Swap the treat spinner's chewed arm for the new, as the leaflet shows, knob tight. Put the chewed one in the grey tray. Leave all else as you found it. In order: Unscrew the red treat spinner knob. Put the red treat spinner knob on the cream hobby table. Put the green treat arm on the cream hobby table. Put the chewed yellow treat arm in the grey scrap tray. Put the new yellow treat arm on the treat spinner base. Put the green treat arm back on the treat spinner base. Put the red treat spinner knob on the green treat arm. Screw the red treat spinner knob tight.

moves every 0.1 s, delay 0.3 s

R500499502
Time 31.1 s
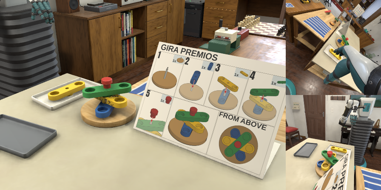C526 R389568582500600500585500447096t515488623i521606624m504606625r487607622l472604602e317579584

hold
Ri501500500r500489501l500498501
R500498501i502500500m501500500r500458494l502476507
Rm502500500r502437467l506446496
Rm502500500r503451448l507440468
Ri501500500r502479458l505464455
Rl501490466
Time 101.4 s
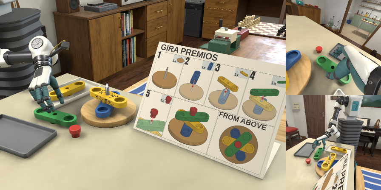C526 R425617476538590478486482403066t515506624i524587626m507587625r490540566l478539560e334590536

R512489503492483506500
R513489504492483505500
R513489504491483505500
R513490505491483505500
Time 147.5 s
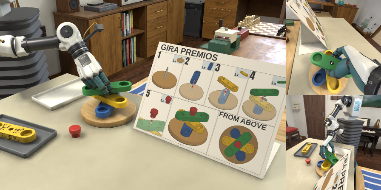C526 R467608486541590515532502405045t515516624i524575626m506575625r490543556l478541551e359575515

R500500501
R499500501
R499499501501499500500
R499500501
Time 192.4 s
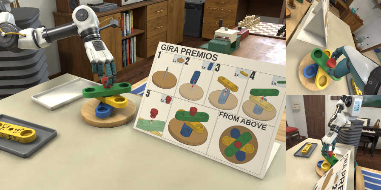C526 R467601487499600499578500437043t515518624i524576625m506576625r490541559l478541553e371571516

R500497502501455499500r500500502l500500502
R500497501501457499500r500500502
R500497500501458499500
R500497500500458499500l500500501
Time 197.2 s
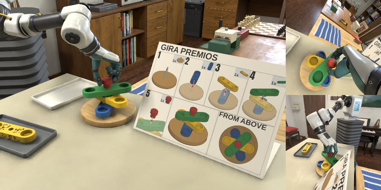C526 R468601487500600500574500567032t516522625i524569626m507570625r490540565l479539559e382553508

Rt503528491i498488497m500489496r500500497
Rt503529490i499484496m500486495r500500497l501501498
R499497502499507500500i499484496r500500497l500500498
R499498501499518500500r500500497l500500498
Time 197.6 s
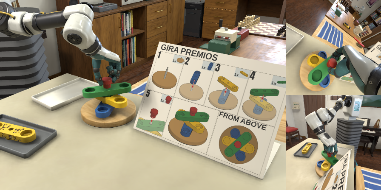C526 R468601487500600500572500570030t515525624i523570625m506570625r490540564l479539557e384553508

R498498501500526499500r500500497l500500498
R498497501500530499500
R499498501500530500500r500501497l500501498
R499498501500531500500
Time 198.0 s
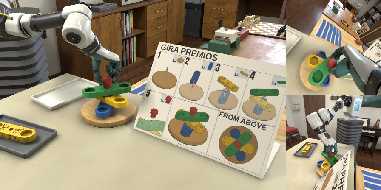C526 R468601487500600499582500558030t515525624i524569625m506569625r490540560l479540555e376556505

R499498501500530500500
R499498501500531499500r499501499l500501499
R499498501500531500500
R499497501500531500500
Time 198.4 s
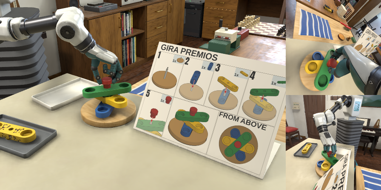C526 R468601487500600500598500519030t514525624i524569625m506570625r490541557l479541552e367559503

R499498501500530500500r500502499l500500499
R499498501499530500500
R499497501499531500500
R499497501500531500500
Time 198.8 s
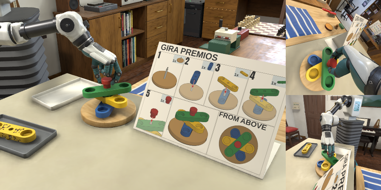C526 R468601487500600500596500472030t515525624i524569625m506569625r490542556l478542551e365565507

R499497501500530500500
R499497501500530500500
R499497501499530500500
R499497501499531500500
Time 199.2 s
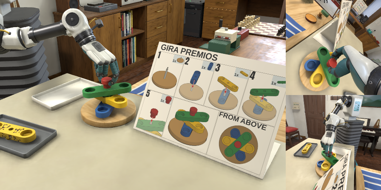C526 R468601487501600500579500438030t515525624i524569625m506569625r490543556l478542551e371571517

R499497501500530501500t505529490
R499497501500530501500
R499497501500530500500
R499497501499530500500
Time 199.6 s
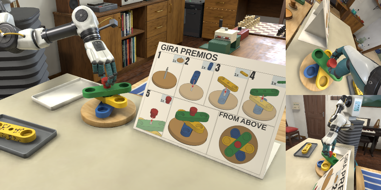C526 R468601487501600500546500411030t515525624i524569625m506569625r490543556l478542551e380573527

R499497501499531500500
R499497501500530500500
R498497501500512500500t502515496i498492498m500493498
R498497500500480500500t501500500i499500500m500499500
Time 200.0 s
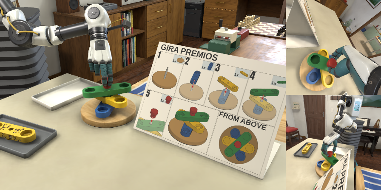C526 R468601487500600500506500400030t516525624i524569625m506569625r490543556l478542551e391570536

R498497500500454500500t501498500i500502500m500502500
R498498501500443500500t499497500i501504500m500504500
R499498501500439500500t498494500i501506500m500507500r500499502l500499501
R499499501500439500500t498494500i500505500m500504500r500496504l501497503
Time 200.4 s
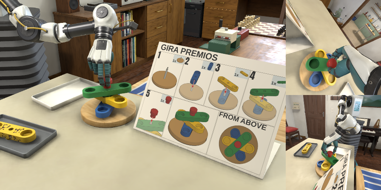C526 R468601487500600500516500401033t518522625i524571625m506570625r490543556l478542551e387572533

R500498502500441500500t499497500i499502500r500499505l501498505
R500498502501445500500r500499503
R500497502501448499500t500501500r500501504
R499498502501454499500l500500502
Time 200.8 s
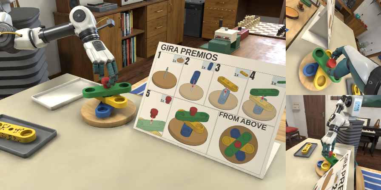C526 R467601487499600499578500437044t515517624i524576625m506576625r490540559l478539553e369570514

R499498501501457499500r500501503
R499498501501458500500r500500502l500500502
R499498500501458500500
R500498501501457499500r500499501l501500502
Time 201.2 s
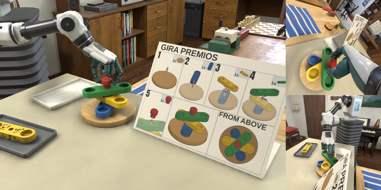C526 R467601487499600499600501501044t515517624i524576625m506576625r490541563l478539557e366560504

R500497502501462499500t500510500i500490500m500491500r500499501
R499497503500475499500t500512500i500488500m500488500r500499501
R498498502500487500500t500503500i500497500m500498500
R498498501t500511497i499497498m500498498r500500499l500500499
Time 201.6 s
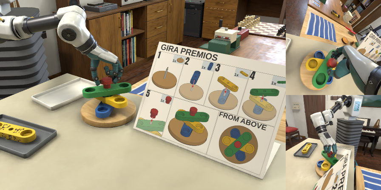C526 R468601487500600500583500556043t515518624i524575625m506575625r490541565l479539559e379554507

Rt501522493i499492497m500493496r500500497l500500497
Rt502529490i498487496m499488495
Rr500500497l501500497
Rt502528490i498485496m500486495r500500497
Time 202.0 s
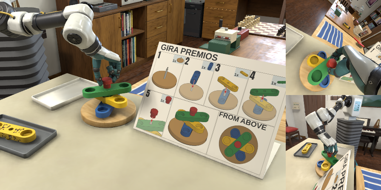C526 R468601487500600500572500570032t516524624i523570625m506570625r490540565l479539559e384553508

Rt502528491l501501498
R499497502500504500500r500500497l500500498
R499497501499515500500l500500498
R499498501499525499500r500501497l500500498
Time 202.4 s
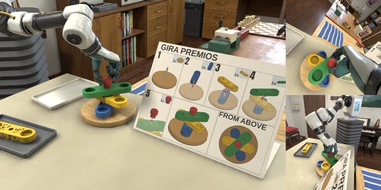C526 R468601487500600500572500570030t515525624i523570625m506570624r490540561l479539555e384553508

R499497501500530499500
R499497501500531499500
R500498500500532500500t507529490r499501499l500501499
R500498500500531500500
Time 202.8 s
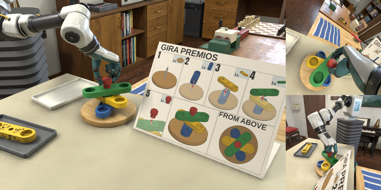C526 R467601487500600499586500551030t513525624i524568625m507570625r490541558l479540553e374556505

R500497499500531499500t510529490i498488497m498485495r500501499l500501499
R500497499499528499500
R500497499499522500500t513529490r500501499l500501499
R499497499499515500500
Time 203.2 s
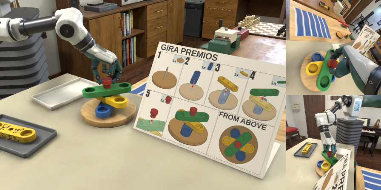C526 R468601488500600501600500506029t509525624i525567625m507571625r490542557l478541552e366560504

R499498501500495500500t517529490
hold
R499498502t518529490i496487496r500501500
hold
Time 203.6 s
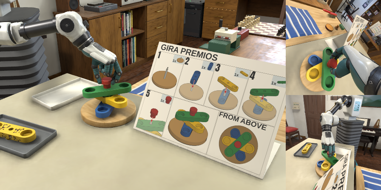C526 R468601488501600500599499487028t507526623i525567625m506570625r490542556l478542551e364562505

hold
Rt511518496i498492498m500491498
Rt502503500i500499500m500498500
Rt500498500i500502500m500502500
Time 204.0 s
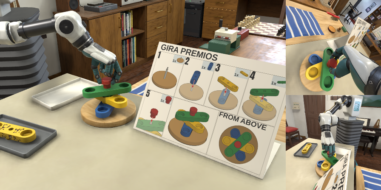C526 R468601487501600500600499496029t509525624i525568625m505570625r490543556l478542551e365561504

Rt500497500i500504500m500504500
R499499502t502492500i500508500m500508500r500499501l500499501
Rt504490500i500508500m501510500r500500503
Rt504493500i499505500m501504500r500499504l500499504
Rt503498500i499502500l501499503
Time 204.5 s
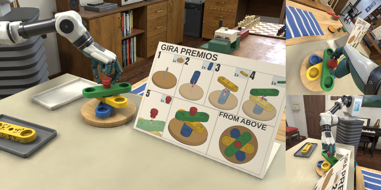C526 R468601488501600500600499495038t510521624i525573625m505575625r490543556l478541551e365561504

R499494501t502493500i499509500m500506500r500498506l501499506
R499484501t502488500i500514500m500512500
R499472501500502500500m500511500r500499504l500499504
R499461501500505500500l500500502
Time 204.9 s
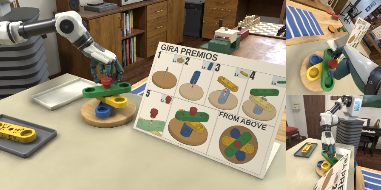C526 R468600488501600500600499495053t514513624i524580625m506581625r490541561l478540555e365561504

R499454501500508500500r500500501
R499452500500511501500
R500457501500511501500r500500501
R500469501500510501500
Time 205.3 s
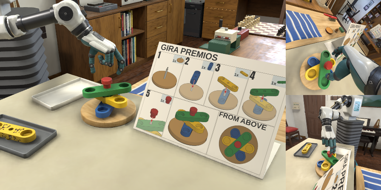C526 R468587488501600500599499489074t515502624i524592625m506591625r490540565l478539559e365556500

R500480501500507500500
R499490501
R499495501499501500500
hold
